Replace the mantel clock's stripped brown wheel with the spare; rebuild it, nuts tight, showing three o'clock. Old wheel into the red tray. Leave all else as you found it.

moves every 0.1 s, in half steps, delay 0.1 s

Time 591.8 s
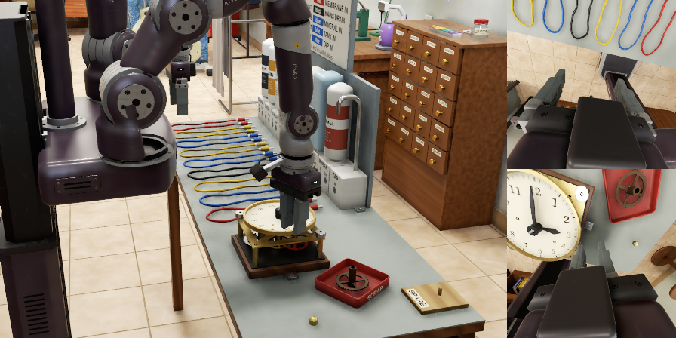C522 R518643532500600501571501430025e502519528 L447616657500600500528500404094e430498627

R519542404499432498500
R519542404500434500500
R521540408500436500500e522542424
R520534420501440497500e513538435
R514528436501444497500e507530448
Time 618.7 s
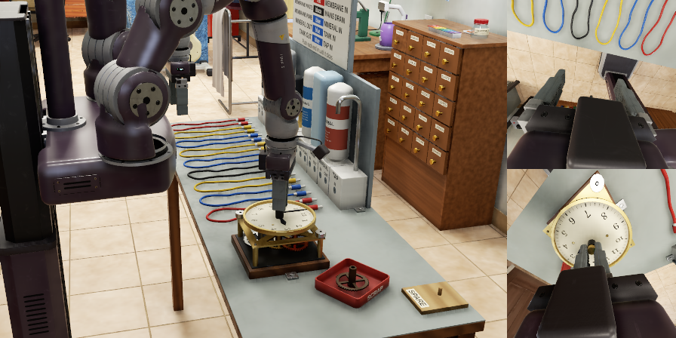C522 R511643560500600500531500595014e492520547 L447616657500600500528500404094e430499627

R499498498500616500500
R499498498500616500500
R499498498500614500500
R499498498499616498500
R499498498500616500500
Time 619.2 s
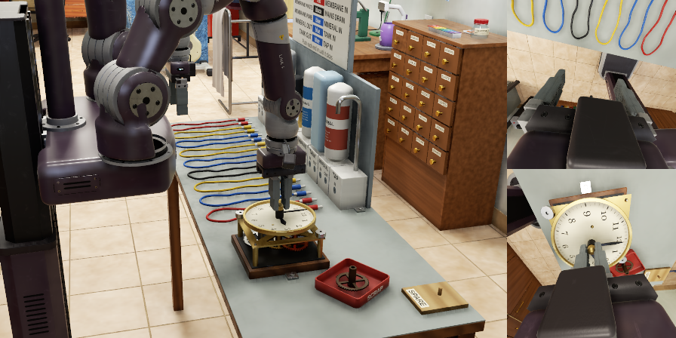C522 R511643560500600500598500520014e492520546 L447616657500600500528500404094e430499627

R499498498500616500500
R499498498500616500500
R499498498500616500500
R499498498500616500500
R499498498500618500500
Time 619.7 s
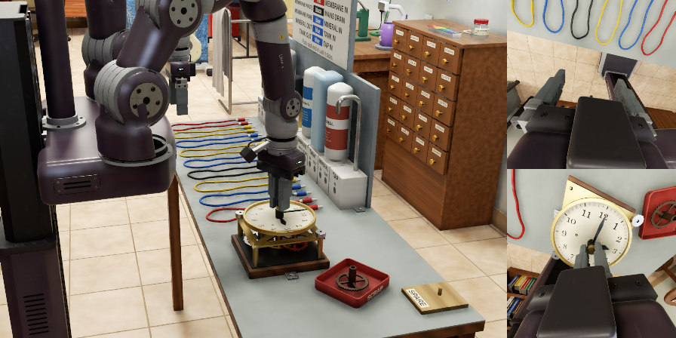C522 R511643560500600500566500425014e492520547 L447616657500600500528500404094e430499627

R499498498500616500500
R499498498500616500500
R499498498500616500500
R501498497499618498500
R501498497499618498500
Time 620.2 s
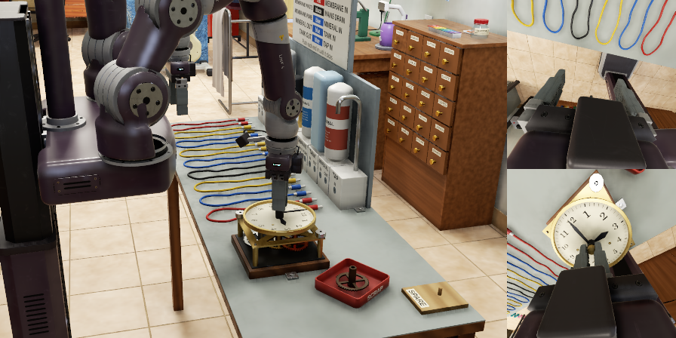C522 R511643560500600500467500405014e492520546 L447616657500600500528500404094e430499627

R501498497500616500500
R499498498500618500500
R499498498500618500500
R499498498499618498500
R499498498499590498500
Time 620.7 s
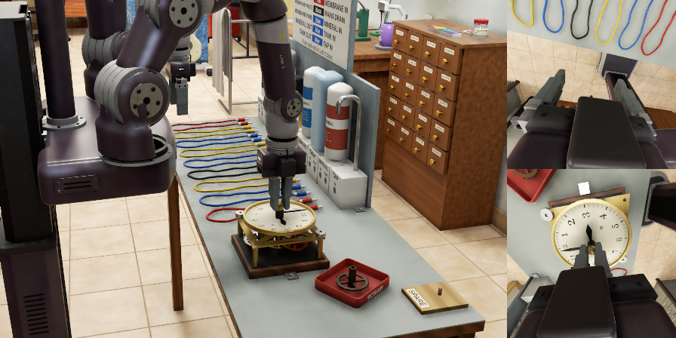C522 R511643560499600500402499482015e492520547 L447616657500600500528500404094e430499627

R499498498502548499500
hold
hold
hold
R499498498500528500500
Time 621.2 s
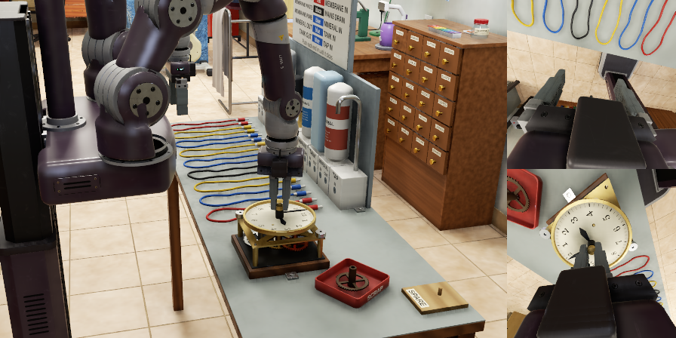C522 R511643560500600500401500513015e492520546 L447616657500600500528500404094e430499627

R499498498500550500500
R499498498500540500500
hold
hold
hold
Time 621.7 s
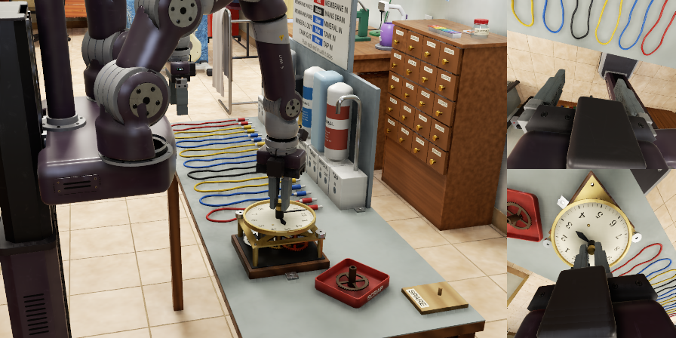C522 R511643560500600500407500536015e492520546 L447616657500600500528500404094e430499627

hold
R499498498499528498500
R499498498499550498500
R499498498500540500500
hold
hold
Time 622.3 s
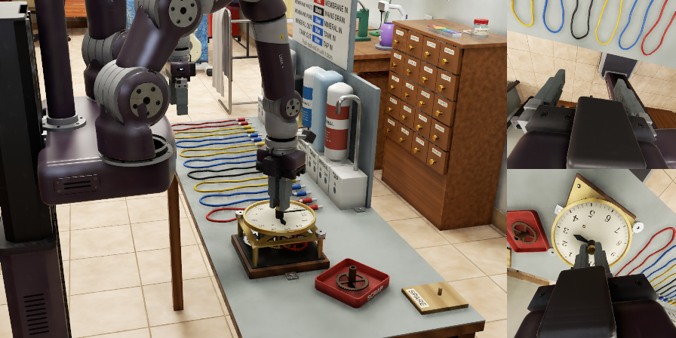C522 R511643560500600500418500558014e492520546 L447616657500600500528500404094e430499627

R499498498500500500514
R499498498500500500511
hold
hold
R498496497
R498478497
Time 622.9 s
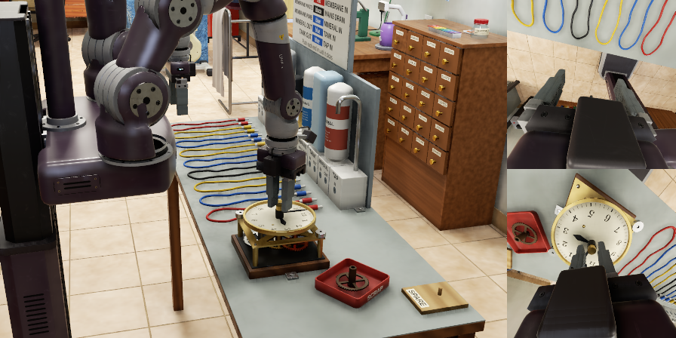C522 R511643560500600500419500558026e492520546 L447616657500600500528500404094e430499627

R497454495500498500506
R486428490500482500500
R475414483500462500510
R469404477500440500500
R465404475498424501509
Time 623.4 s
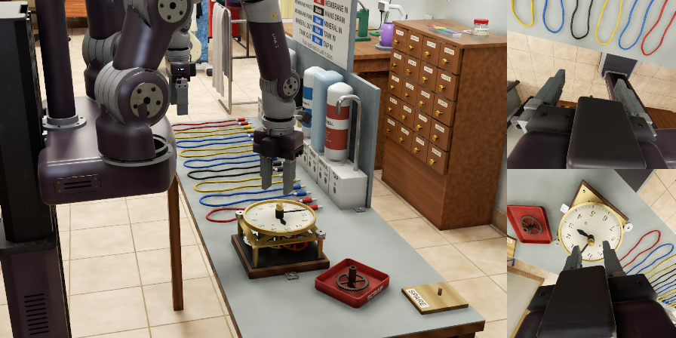C522 R509629559501600500412500547041e484509541 L447616657500600500528500404094e430499627

R469416477498414501500
R473430480499412503510
R481452486499418503500
R489470490499430503500
R494486494498458501500
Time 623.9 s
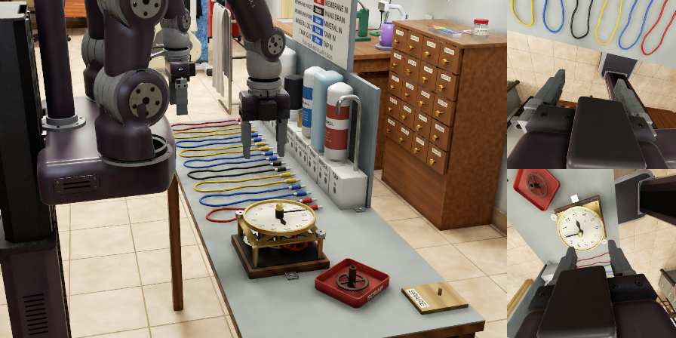C522 R502609554501600501403501476060e468496530 L447616657500600500528500404094e430499627

hold
hold
hold
hold
hold
R499502498
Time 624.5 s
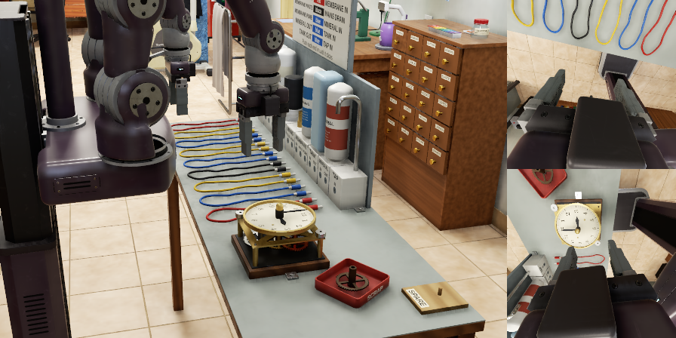C522 R501608553500600500409500458060e466495529 L447616657500600500528500404094e430499627

hold
hold
hold
hold
hold
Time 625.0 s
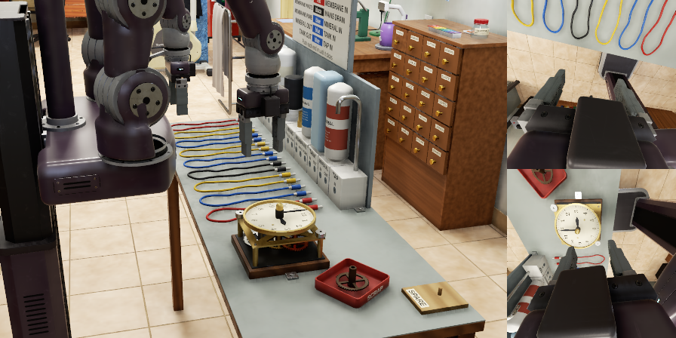C522 R501608553500600500409500459060e467495529 L447616657500600500528500404094e430499627

hold
hold
hold
hold
hold
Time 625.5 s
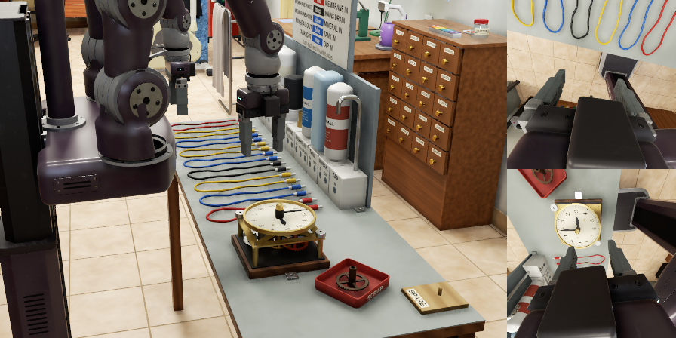C522 R501608553500600500409500459060e467495529 L447616657500600500528500404094e430499627

done
